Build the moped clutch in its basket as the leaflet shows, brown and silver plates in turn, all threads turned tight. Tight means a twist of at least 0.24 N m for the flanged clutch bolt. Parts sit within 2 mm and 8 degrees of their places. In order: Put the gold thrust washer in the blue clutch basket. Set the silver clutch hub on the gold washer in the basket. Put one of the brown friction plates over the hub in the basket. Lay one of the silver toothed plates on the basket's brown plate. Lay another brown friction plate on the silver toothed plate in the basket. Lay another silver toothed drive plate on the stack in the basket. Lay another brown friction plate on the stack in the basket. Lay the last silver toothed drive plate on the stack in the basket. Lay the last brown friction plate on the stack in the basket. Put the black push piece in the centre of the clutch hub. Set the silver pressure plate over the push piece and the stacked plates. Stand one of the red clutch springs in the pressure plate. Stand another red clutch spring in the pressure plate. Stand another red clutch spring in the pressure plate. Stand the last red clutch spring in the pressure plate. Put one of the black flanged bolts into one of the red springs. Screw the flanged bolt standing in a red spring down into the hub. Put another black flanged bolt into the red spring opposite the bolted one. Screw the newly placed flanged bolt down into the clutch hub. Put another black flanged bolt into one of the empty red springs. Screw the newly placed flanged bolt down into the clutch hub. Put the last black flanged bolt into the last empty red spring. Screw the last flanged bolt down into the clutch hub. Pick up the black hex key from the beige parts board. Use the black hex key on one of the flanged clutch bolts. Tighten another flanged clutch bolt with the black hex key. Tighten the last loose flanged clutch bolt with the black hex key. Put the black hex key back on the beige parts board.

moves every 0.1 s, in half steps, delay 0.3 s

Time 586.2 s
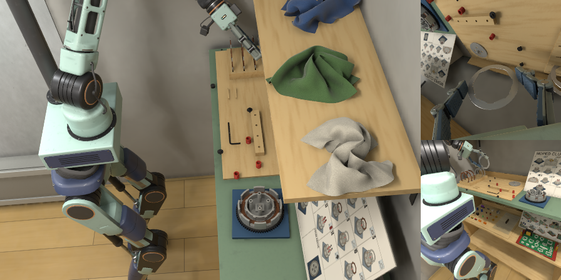C551 R511760543562556445505567574105e411664546

R476512371464508518500
R480516371468508525500
R484522369471508530500
R489528370476508537500
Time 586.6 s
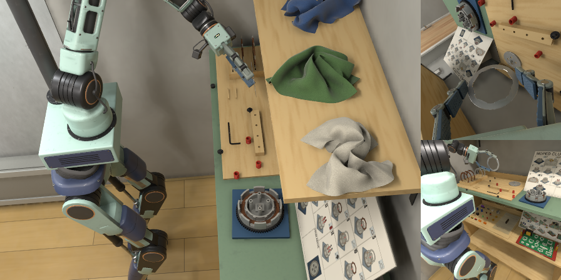C551 R504761515555543428501586552105e412664547

R493530372480510543500
R498534373484510550500
R503538377488508557500
R508542377491504565500
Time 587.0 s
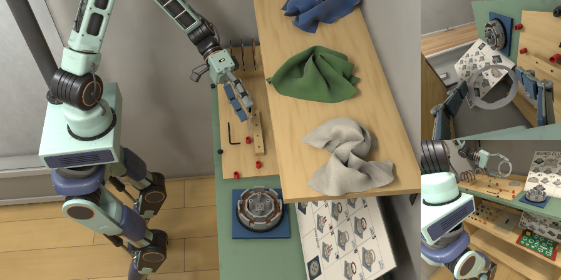C551 R501767487538541417479591535105e423667543

R515544377495502571500
R522546385501498577500
R526548394503494581500
R528548405505488584500
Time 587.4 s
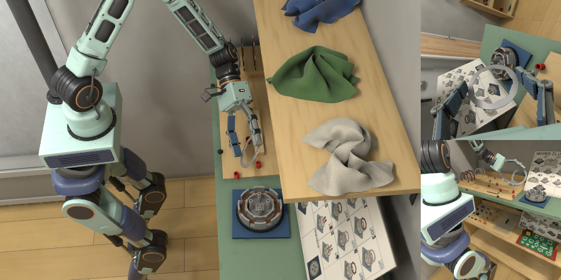C551 R502776460512548413440573532105e441672532

R528548421507484583500
R521542447507482567500
R511532472504484547500
R504514491500490523500
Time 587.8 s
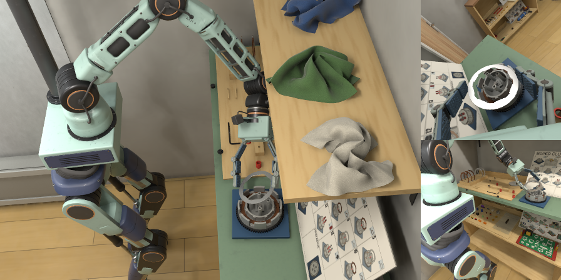C551 R507787439485552416407522529105e460685513

R502504499
hold
hold
hold
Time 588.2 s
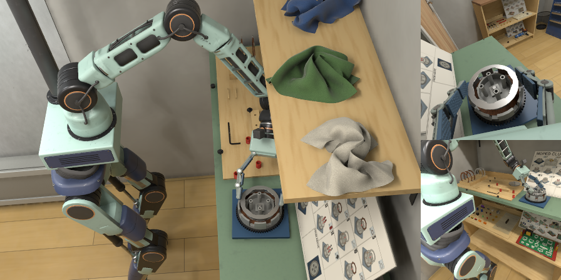C551 R508791435480550416403500523105e464692509

R498510501
R498518501
R499514503498500501500
hold
hold
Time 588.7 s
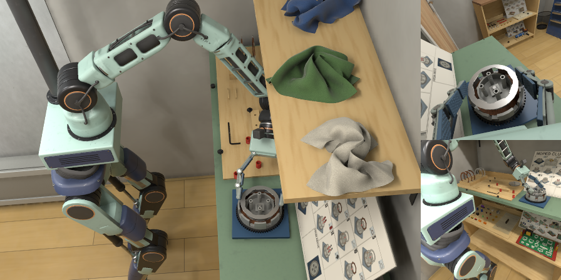C551 R508792435480550416403500523105e465693509

R499500498
hold
hold
R500500500500500500515
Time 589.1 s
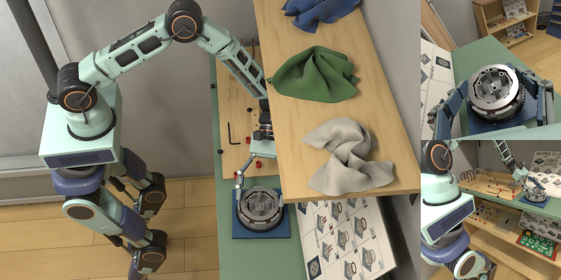C551 R508793435480549415403500523105e465694509

hold
hold
hold
hold
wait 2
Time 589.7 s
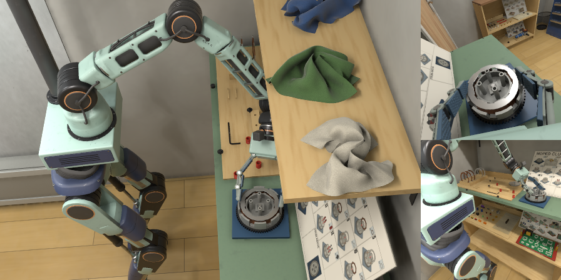C551 R508794435480549415403500523107e465694509

hold
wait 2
R500476500
R498458504501500497500
R488468526504500488500
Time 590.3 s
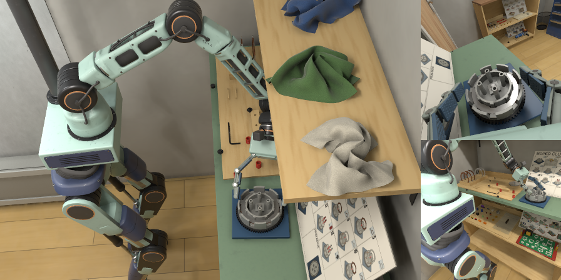C551 R508793435480549415403500523120e465694509

R476494553509502480500
R463506584509502473500
R455506609508502471506
R452498622508504471500
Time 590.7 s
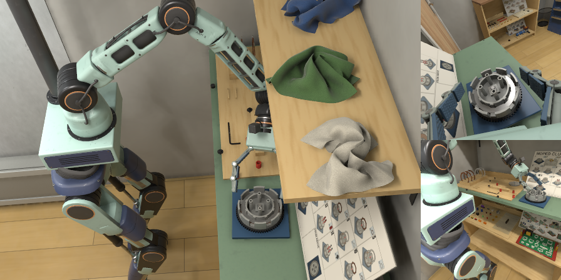C551 R506788441484553417403507523120e460685512

R454494623508506471500
R457488624511508472500
R460482624512510474500
R463478625514510473500
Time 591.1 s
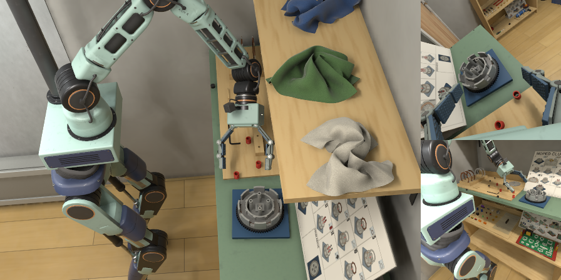C551 R497788466496560420407528526126e448675524

R467474625515510472500
R468472626518512472500
R471470627522512472500
R477470625525514472500
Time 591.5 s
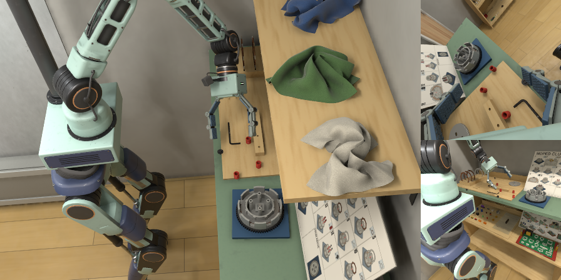C551 R489783494506567426418545535126e434666531

R482468625527516471500
R485470627531516471500
R488472628534518472500
R493476627537520472500
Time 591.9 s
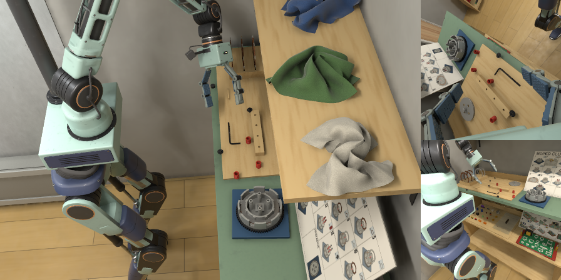C551 R484777521515577438433554551126e422660532

R498480629541520472500
R503486628547522473500
R508494625549524476500
R517508624552528477500
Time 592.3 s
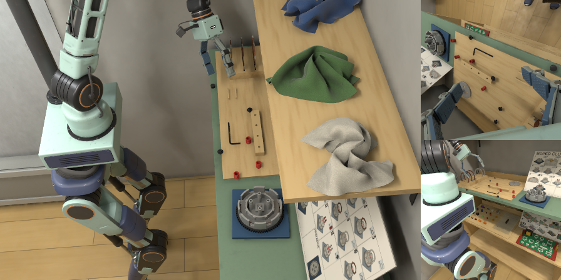C551 R483771549527586457455550574126e414656532

R523522623553528479500
R530538604550526482500
R535550582545524486500
R532554551534518490500
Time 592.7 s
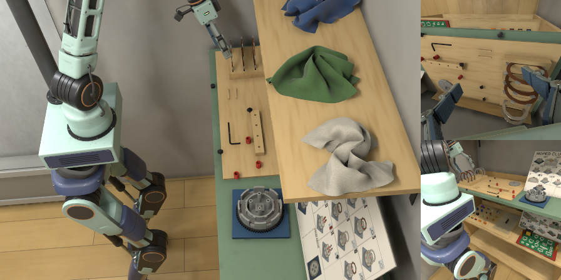C551 R487772576537591484480525595126e412657535

R526548526523512495500
R516528507
R508510497
hold
